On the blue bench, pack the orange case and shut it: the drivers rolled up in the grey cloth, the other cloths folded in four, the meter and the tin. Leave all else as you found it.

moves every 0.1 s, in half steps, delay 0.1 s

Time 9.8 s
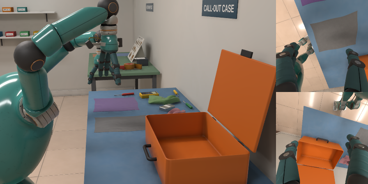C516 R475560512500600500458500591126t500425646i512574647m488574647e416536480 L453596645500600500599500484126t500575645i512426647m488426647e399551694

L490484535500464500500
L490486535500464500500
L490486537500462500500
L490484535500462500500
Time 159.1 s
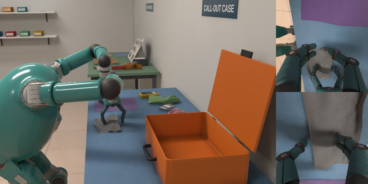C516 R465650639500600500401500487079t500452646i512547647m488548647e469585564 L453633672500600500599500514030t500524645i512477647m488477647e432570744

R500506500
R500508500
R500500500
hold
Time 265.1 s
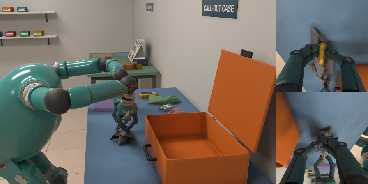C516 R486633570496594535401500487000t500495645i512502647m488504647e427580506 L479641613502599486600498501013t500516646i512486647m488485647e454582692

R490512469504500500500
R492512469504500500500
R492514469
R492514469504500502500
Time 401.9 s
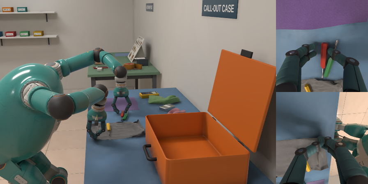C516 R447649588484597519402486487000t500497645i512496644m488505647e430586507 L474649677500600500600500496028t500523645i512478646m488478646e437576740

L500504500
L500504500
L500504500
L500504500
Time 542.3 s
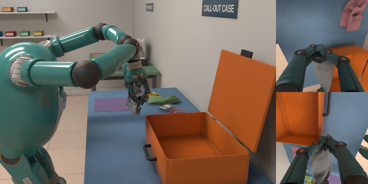C516 R502598563517599502404517479000t500497646i512501647m488509647e455554498 L496599610518598502598482498000t500502642i512497645m488491646e451533675

hold
B500499500
hold
hold
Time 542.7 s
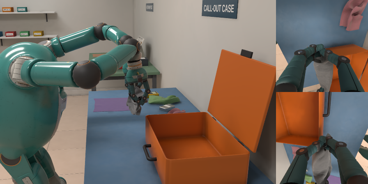C516 R502598562517599502404517479000t500497646i512501647m488509647e456554497 L496599610518598502598482498000t500502642i512497645m488491646e451533674

hold
B500499500
hold
B501499500
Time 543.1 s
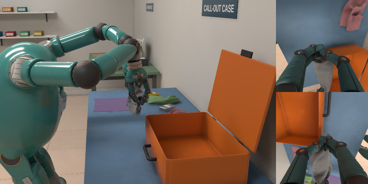C516 R502598562517599502404517479000t500497646i512501647m488509647e456554497 L496599609518598502598482498000t500502642i512497645m488491646e451533674

B501498500
hold
B501498500
B501497500
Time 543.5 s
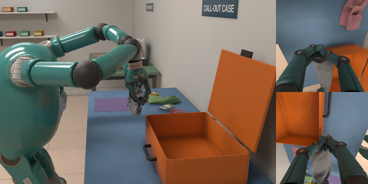C516 R503598561517599502404517479000t500497646i512501647m488509647e456554496 L497599609518598502598482498000t500502642i512497645m488491646e451533674

B501497500
B501497500
B501497500
B501496500
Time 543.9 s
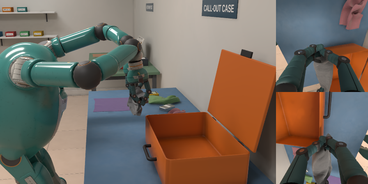C516 R503598560517599502404517479000t500497646i512501647m488509647e457554495 L497599607518598502598482498000t500502642i512497645m488491646e452533672

B501496499
B501496499
B501496500
B502495500
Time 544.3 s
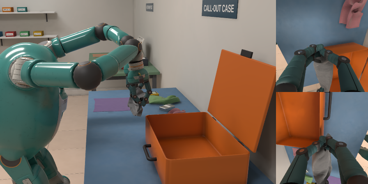C516 R504598558517599502404517479000t500497646i512501647m488509647e457554493 L498599605518598502598482498000t500502642i512497645m488491646e453533671

B502495500
B502495500
B501495500
B501495500
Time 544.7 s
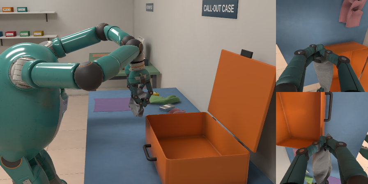C516 R505598556517599502404517479000t500497646i512501647m488509647e458554491 L499599603518598502598482498000t500502642i512497645m488491646e454533669

B502495500
B502495500
B502495500
B502495500
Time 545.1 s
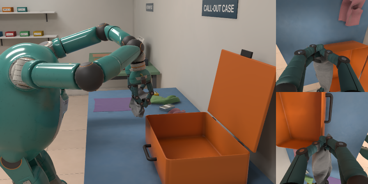C516 R506598554517599502404517479000t500497646i512501647m488509647e459554489 L500599601518598502598482498000t500502642i512497645m488491646e455533667

B502495500
B501495500
B501495500
B502495500
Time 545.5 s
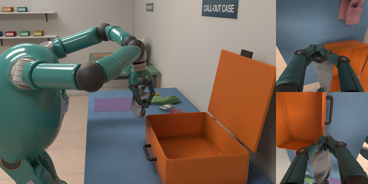C516 R507598552517599502404517479000t500497646i512501647m488509647e460554487 L501599599518598502598482498000t500502642i512497645m488491646e456533664

B502496499
B501496499
B501496500
B501496500
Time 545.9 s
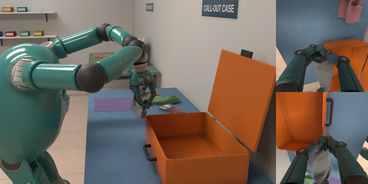C516 R508598550517599502404517479000t500497646i512501647m488509647e461554485 L502599597518598502598482498000t500502642i512497645m488491646e457533662

B501496500
B501496500
B502497500
B501497500
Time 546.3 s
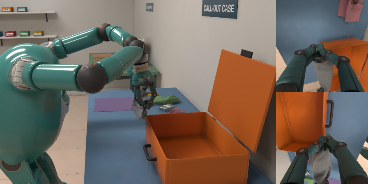C516 R509598548517599502404517479000t500497646i512501647m488509647e462554483 L503599596518598502598482498000t500502642i512497645m488491646e458533661

B501497500
hold
B501498500
hold
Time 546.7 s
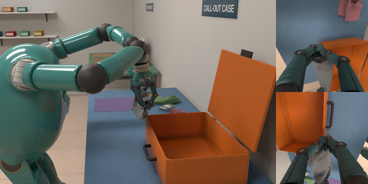C516 R509598547517599502404517479000t500497646i512501647m488509647e462554482 L503599595518598502598482498000t500502642i512497645m488491646e458533660

B500499500
hold
B500499500
hold
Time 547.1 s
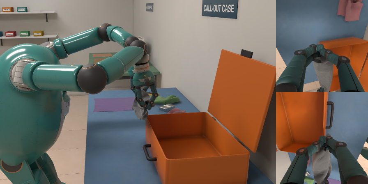C516 R509598547517599502404517479000t500497646i512501647m488509647e462554482 L503599594518598502598482498000t500502642i512497645m488491646e458533659

hold
hold
B501499500
hold
B501498500
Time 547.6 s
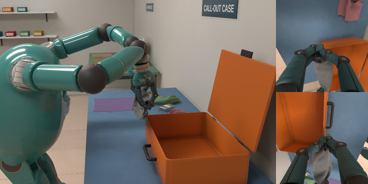C516 R509598547517599502404517479000t500497646i512501647m488509647e463554481 L503599594518598502598482498000t500502642i512497645m488491646e459533659

B500498500
B500497500
B501497500
B501497500
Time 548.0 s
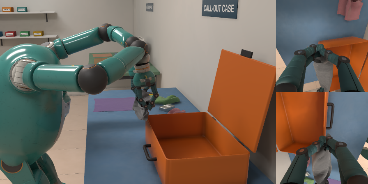C516 R510598546517599502404517479000t500497646i512501647m488509647e463554481 L504599593518598502598482498000t500502642i512497645m488491646e459533658

B501497500
B501497500
B502496500
B502496500
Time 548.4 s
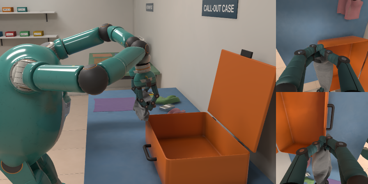C516 R510598545517599502404517479000t500497646i512501647m488509647e464554479 L505599592518598502598482498000t500502642i512497645m488491646e460533657

B501496500
B501495500
B502495499
B502495499
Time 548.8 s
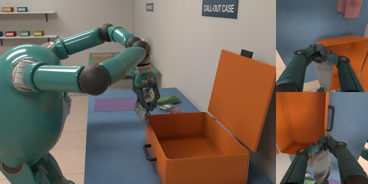C516 R511598543517599502404517479000t500497646i512501647m488509647e464554477 L505599590518598502598482498000t500502642i512497645m488491646e461533655

B501495500
B501495500
B502495500
B502495500
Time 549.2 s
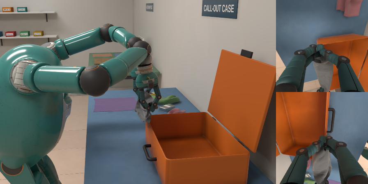C516 R512598540517599502404517479000t500497646i512501647m488509647e465554475 L506599588518598502598482498000t500502642i512497645m488491646e462533653

B502495500
B502495500
B502495500
B501495500
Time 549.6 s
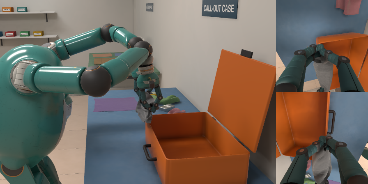C516 R513598538517599502404517479000t500497646i512501647m488509647e466554473 L508599585518598502598482498000t500502642i512497645m488491646e463533651

B501495500
B501495500
B502496500
B502496500
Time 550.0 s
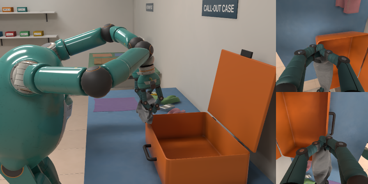C516 R514598536517599502404517479000t500497646i512501647m488509647e467554471 L508599583518598502598482498000t500502642i512497645m488491646e464533648

B502496500
B501496500
B501496500
B501496500
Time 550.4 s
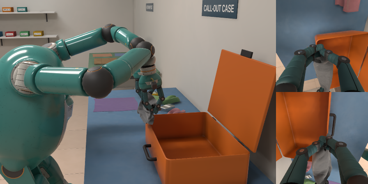C516 R515598535517599502404517479000t500497646i512501647m488509647e468554469 L509599582518598502598482498000t500502642i512497645m488491646e465533647

B501497499
B501497499
B501497500
hold
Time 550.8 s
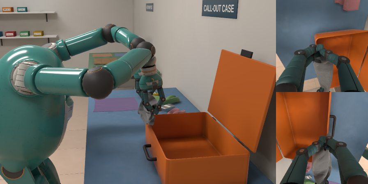C516 R516598533517599502404517480000t500497646i512501647m488509647e469554468 L510599580518598502598482498000t500502642i512497645m488491646e465533645

B500498500
hold
B501499500
hold
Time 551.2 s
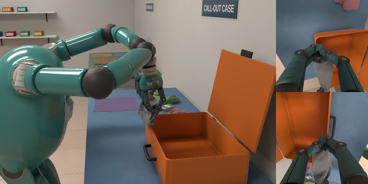C516 R516598532517599502404517480000t500497646i512501647m488509647e469554467 L510599579518598502598482498000t500502642i512497645m488491646e465533644

hold
hold
B500499500
hold
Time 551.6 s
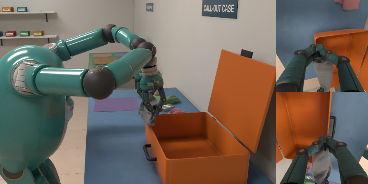C516 R516598532517599502404517480000t500497646i512501647m488509647e469554467 L511599579518598502598482498000t500502642i512497645m488491646e466533644

hold
B500499500
B501498500
B501497500
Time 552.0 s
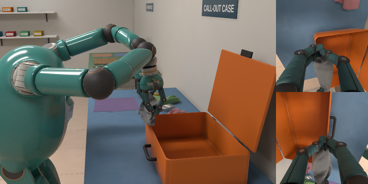C516 R516598532517599502404517480000t500497646i512501647m488509647e469554466 L511599579518598502598482498000t500502642i512497645m488491646e466533644

B501497500
B501497500
B501497500
B501497500
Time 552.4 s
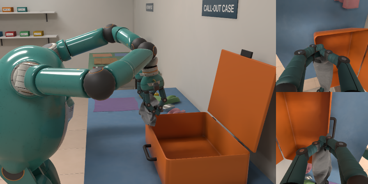C516 R517598530517599502404517480000t500497646i512501647m488509647e470554465 L511599578518598502598482498000t500502642i512497645m488491646e466533643

B501496500
B501496500
B502496500
B502496500
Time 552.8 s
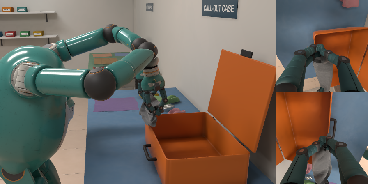C516 R518598529517599502404517480000t500497646i512501647m488509647e470554464 L512599576518598502598482498000t500502642i512497645m488491646e467533641

B501495500
B501495500
B502495499
B502495499
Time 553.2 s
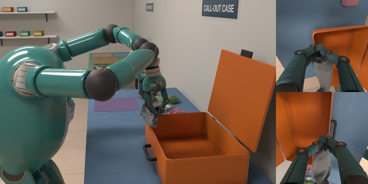C516 R518598527517599502404517480000t500497646i512501647m488509647e471554462 L513599574518598502598482498000t500502642i512497645m488491646e468533639

B502495500
B502495500
B501495500
B501495500
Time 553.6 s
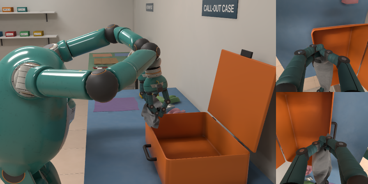C516 R520598525517599502404517480000t500497646i512501647m488509647e472554460 L514599572518598502598482497000t500502642i512497645m488491646e469533637

B502495500
B502495500
B502495500
B501495500
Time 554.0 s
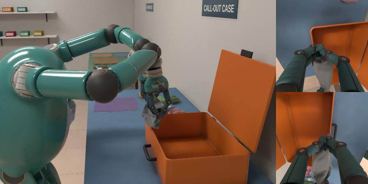C516 R521598523517599502404517480000t500497646i512501647m488509647e473554457 L515599570518598502598482497000t500502642i512497645m488491646e470533635

B501496500
B501496500
B502496500
B502496500
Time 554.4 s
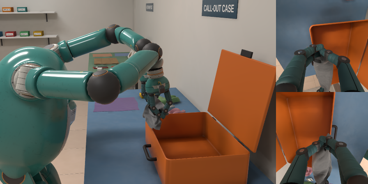C516 R521598521517599502404517480000t500497646i512501647m488509647e474554456 L515599568518598502598482497000t500502642i512497645m488491646e471533633

B501496500
B501496500
B501497500
B501497500
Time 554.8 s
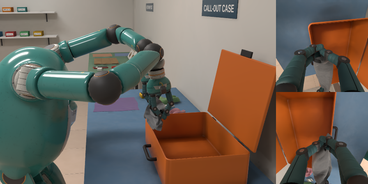C516 R522598519517599502404517480000t500497646i512501647m488509647e475554454 L516599566518598502598482497000t500502642i512497645m488491646e472533631

hold
B501498500
hold
B500498499
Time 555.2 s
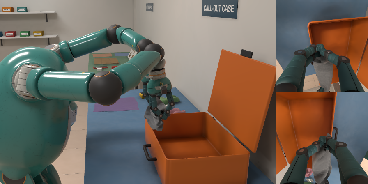C516 R523598518517599502404517480000t500497646i512501647m488509647e475554453 L517599565518598502598482497000t500502642i512497645m488491646e472533630

hold
hold
hold
hold
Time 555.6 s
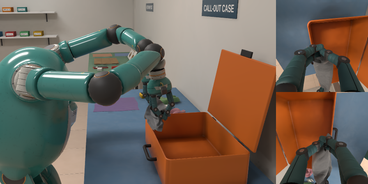C516 R523598517517599502404517480000t500497646i512501647m488509647e475554452 L517599564518598502598482497000t500502642i512497645m488491646e473533630

B501499500
hold
B501498500
B501497500
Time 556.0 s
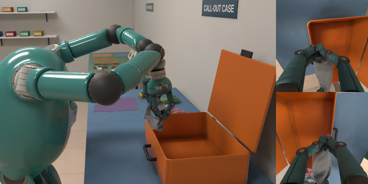C516 R523598517517599502404517480000t500497646i512501647m488509647e476554452 L517599564518598502598482497000t500502642i512497645m488491646e473533629

B501497500
B501497500
B501496500
B501496500
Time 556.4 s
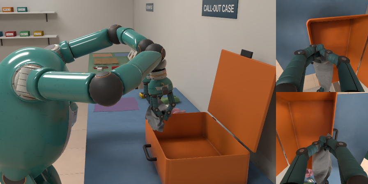C516 R523598516517599502404517480000t500497646i512501647m488509647e476554451 L518599563518598502598482497000t500502642i512497645m488491646e473533628

B501496500
B502495500
B502495500
B502495500
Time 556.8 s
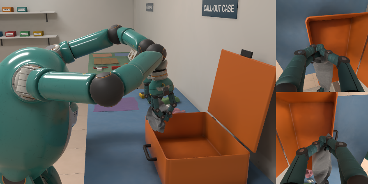C516 R524598514517599502404517480000t500497646i512501647m488509647e477554449 L519599561518598502598482497000t500502642i512497645m488491646e474533626

B501495500
B501495500
B502495500
B502496500
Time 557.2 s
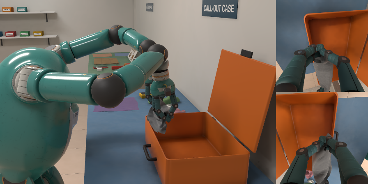C516 R525598512517599502404517480000t500497646i512501647m488509647e478554447 L520599559518598502598482497000t500502642i512497645m488491646e475533624

B501496500
B501496500
B501496500
B501496500
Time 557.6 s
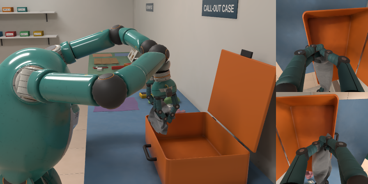C516 R526598510517599502404517480000t500497646i512501647m488509647e479554445 L521599557518598502598482497000t500502642i512497645m488491646e476533623

B501496500
B501497500
B501498500
hold
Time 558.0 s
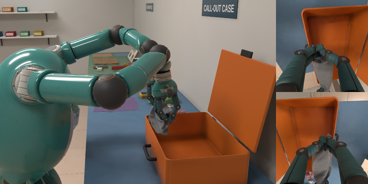C516 R527598508517599502404517480000t500497646i512501647m488509647e479554444 L521599556518598502598482497000t500502642i512497645m488491646e477533621

B501499500
hold
hold
hold
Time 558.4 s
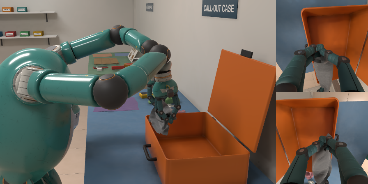C516 R527598508517599502404517480000t500497646i512501647m488509647e480554443 L522599555518598502598482497000t500502642i512497645m488491646e477533621

hold
hold
hold
hold
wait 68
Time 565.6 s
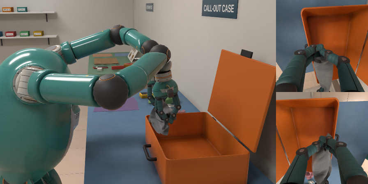C516 R527598508517599502404517480000t500497646i512501647m488509647e480554443 L522599555518598502598482497000t500502642i512497645m488491646e477533621

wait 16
R522502503500500498500 L520502503500500498500
R542506507500500494500 L542504507500498494500
R550508509500498492500 L550508509500498494500
R552506507500498492500 L548506509500500494500
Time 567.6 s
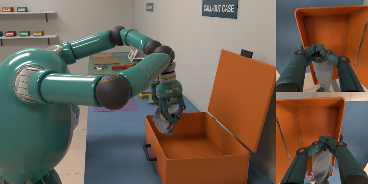C516 R533599509520598502404520480000t500497646i512501647m488509647e481555445 L527600556520598502598480498000t500502642i512497645m488491646e478534620

R550504507502500492500 L548504509502500492500
R548504509502500492500 L548504509502498492500
R550506509500498492500 L548506507500498494500
R550508507500498492500 L548510509500498494500
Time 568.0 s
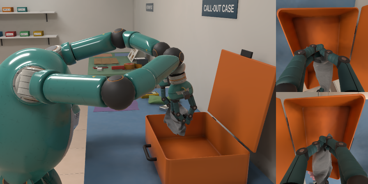C516 R544601511525597503405525479000t500497646i512501647m488509647e484557449 L538601558525597503597475498000t500502642i512497645m488491646e479537616

R540522506500500492500 L538524506500500492500
R530538504500500492500 L528536504500500492500
R526544502500500494500 L524544503500500492500
R524544503502500494500 L526546502500500494500
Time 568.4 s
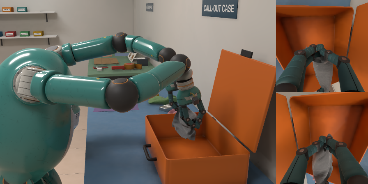C516 R552607512529595504407530479000t500497646i512501647m488509647e487560453 L546607559529595504596471499000t500502642i512497645m488491646e480541614

R526544504502500492500 L526544504500500494500
R524546503500500494500 L524544503500500494500
R514542503500500496500 L514540503
R504538500 L504538502500500498500
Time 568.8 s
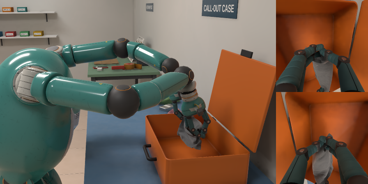C516 R558617513533594505408533479000t500497646i512501647m488509647e487565455 L551617560533594504594467498000t500502642i512497645m488491646e481548612

R500536500 L500536500
R500534500 L498536498
R500536500 L500536500
R500536500 L500536500
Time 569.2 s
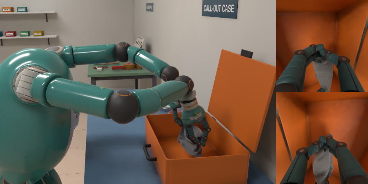C516 R558625513534594505408534479000t500497646i512501647m488509647e487569455 L552625560534594504594466498000t500502642i512497645m488491646e482552611

R500536500 L500538500
R498534498 L500534500
R494526498500500502500 L496524500500500502500
R492518500500500504500 L490516499500500504500
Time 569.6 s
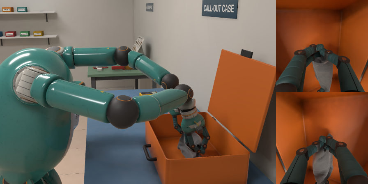C516 R558632513534594505408534479000t500497646i512501647m488509647e487573455 L552633560533594504594467498000t500502642i512497645m488491646e482557610

R490512499500500506500 L488512499500500504500
R488512499500500506500 L490512499500500506500
R488514499500500506500 L490512499500500506500
R490514497498500506500 L488514497500500506500
